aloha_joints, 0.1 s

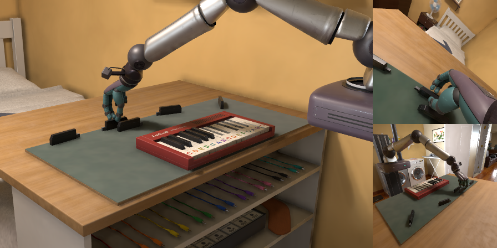R joints -26 72 -5 51 -28 26 50, 746 269 46, 0 0 -100, 100 -3 0, 16, tips 15 33 124, 24 63 125, 6 63 125, -10 40 66, -21 39 59. Torso joints 727. Base. Camera -355 1107 496, 65 -69 -32, -72 -69 3
[-0.457, 1.264, -0.081, 0.891, -0.494, 0.455, 0.874, 0.16, 0.015, 0.033, 0.124, 0.024, 0.063, 0.125, 0.006, 0.063, 0.125, -0.010, 0.040, 0.066, -0.021, 0.039, 0.059, 0.727, 0.000, 0.000, 0.000]

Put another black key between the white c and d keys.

[-0.460, 1.278, -0.088, 0.891, -0.494, 0.433, 0.888, 0.11, 0.015, 0.035, 0.124, 0.024, 0.060, 0.126, 0.006, 0.059, 0.126, -0.010, 0.040, 0.066, -0.021, 0.039, 0.060, 0.727, 0.000, 0.000, 0.000]
